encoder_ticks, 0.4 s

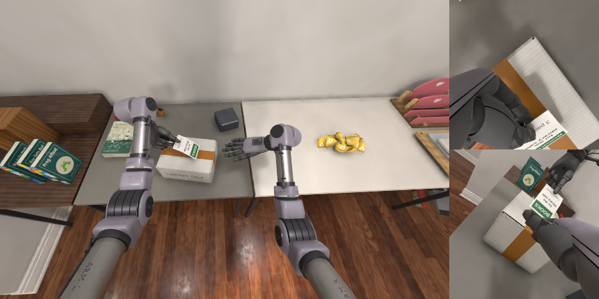R joints 38 -4 74 43 -98 -68, 593 -96 144, 2 17 -99, 13 98 17, 28, tips 55 104 74, 30 141 100, 5 154 102, -20 145 98, -44 122 85. L joints 53 4 56 25 -111 88, 643 210 209, -10 -84 -54, -8 -53 84, 0, tips 15 -40 125, 21 -52 126, 5 -52 125, -12 -41 59, -28 -39 53. Torso joints 478. Base. Head 0 58. Camera 229 0 807, 53 0 -85, 0 -100 0
2476,2002,2886,2540,930,1270,28,55,104,74,30,141,100,5,154,102,-20,145,98,-44,122,85,2654,2094,2686,2327,789,3044,0,15,-40,125,21,-52,126,5,-52,125,-12,-41,59,-28,-39,53,478,0,0,2048,2048,2708

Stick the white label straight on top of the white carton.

2475,2002,2888,2540,929,1271,28,55,104,74,30,144,96,5,153,101,-20,144,98,-44,122,85,2643,2089,2693,2311,801,3045,0,15,-47,123,21,-48,124,5,-49,124,-11,-41,59,-27,-39,54,478,0,0,2048,2050,2708
